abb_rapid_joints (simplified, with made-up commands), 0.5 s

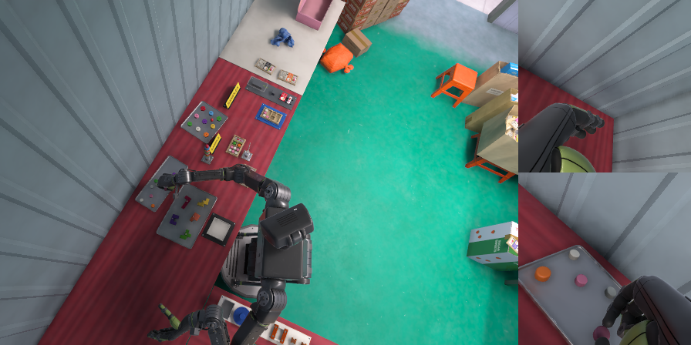R joints 31 31 -24 80 27 -59 26, 603 -295 26, 7 9 -99, 99 -13 6, 4, tips 18 32 106, 18 59 108, 7 44 69, -10 41 61, -22 40 55. L joints 39 52 -5 140 29 -104 149, 478 325 424, 93 -33 -18, -23 -88 42, 96, tips 15 12 123, 21 -106 124, 4 -106 125, -13 -107 122, -28 -104 102. Torso joints 457. Base. Camera 289 178 1761, -11 -34 -93, -99 -7 14
T_ROB_R: MoveAbsJ [30.7,31.3,-24.2,79.5,27.5,-59.0,26.0], v10, fine, tool0;
T_ROB_R: g_MoveTo 4.4;
T_ROB_R: Set_thumb [17.7,32.1,106.2];
T_ROB_R: Set_index [18.3,59.4,107.9];
T_ROB_R: Set_middle [6.7,43.6,68.6];
T_ROB_R: Set_ring [-10.3,41.0,61.0];
T_ROB_R: Set_little [-21.5,40.4,55.1];
T_ROB_L: MoveAbsJ [38.6,52.1,-5.3,139.6,28.9,-104.2,149.2], v10, fine, tool0;
T_ROB_L: g_MoveTo 96.0;
T_ROB_L: Set_thumb [15.0,12.0,123.1];
T_ROB_L: Set_index [21.1,-105.6,124.2];
T_ROB_L: Set_middle [4.0,-106.2,125.3];
T_ROB_L: Set_ring [-12.6,-106.9,121.5];
T_ROB_L: Set_little [-28.2,-104.4,102.2];
Set_torso [456.6];
Set_base [0.0,0.0,0.0];

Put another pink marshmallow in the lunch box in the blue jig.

T_ROB_R: MoveAbsJ [26.0,46.2,-9.8,86.1,49.6,-63.1,21.8], v300, fine, tool0;
T_ROB_R: g_MoveTo 1.0;
T_ROB_R: Set_thumb [18.2,33.9,105.1];
T_ROB_R: Set_index [18.7,56.5,107.0];
T_ROB_R: Set_middle [6.7,43.6,68.3];
T_ROB_R: Set_ring [-10.3,41.0,60.6];
T_ROB_R: Set_little [-21.1,40.4,54.8];
